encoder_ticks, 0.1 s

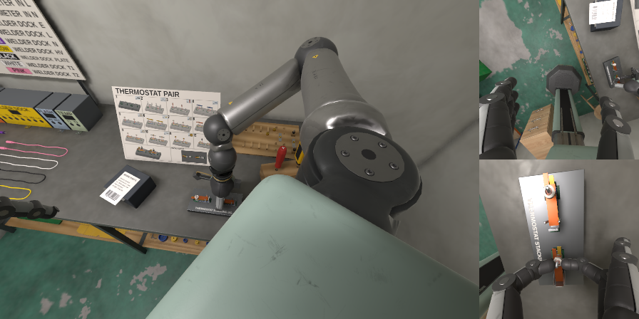R joints 90 65 -119 133 -64 -18 -147, 339 -268 40, 2 7 -100, 50 -87 -5, 7, tips 0 -14 129, 23 90 139, 0 10 130, -23 88 140. L joints 146 28 -111 121 -71 46 -88, 398 102 402, 0 0 -100, 0 -100 0, 126, tips 0 76 145, 23 -74 147, 0 -74 147, -23 -74 147. Torso joints 775. Base. Head -52 52. Camera 100 -60 675, 38 -48 -79, -79 -62 0
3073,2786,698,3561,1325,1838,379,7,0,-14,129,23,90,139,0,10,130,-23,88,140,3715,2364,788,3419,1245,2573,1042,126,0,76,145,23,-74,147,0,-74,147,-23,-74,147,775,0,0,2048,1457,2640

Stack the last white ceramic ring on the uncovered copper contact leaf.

3072,2785,698,3561,1325,1837,379,0,0,-12,128,23,94,136,0,7,129,-23,88,140,3715,2364,788,3419,1245,2573,1042,126,0,76,145,23,-74,147,0,-74,147,-23,-74,147,775,0,0,2048,1457,2640
